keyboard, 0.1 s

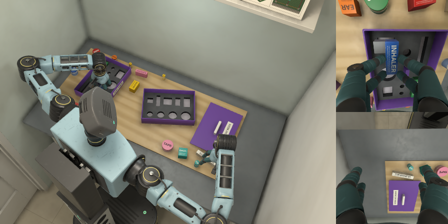R 255 1336 535, 0 100 0, -90 0 43, 112, tips 19 -66 131, 19 66 131, -19 66 131, -19 -66 131. L -304 1451 1017, -10 99 5, -88 -11 47, 19, tips 18 17 131, 19 -18 130, -19 -18 130, -19 17 130. Base. Camera 1555, 3 86 51, 100 -3 0

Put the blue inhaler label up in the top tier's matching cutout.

L> f3 x15
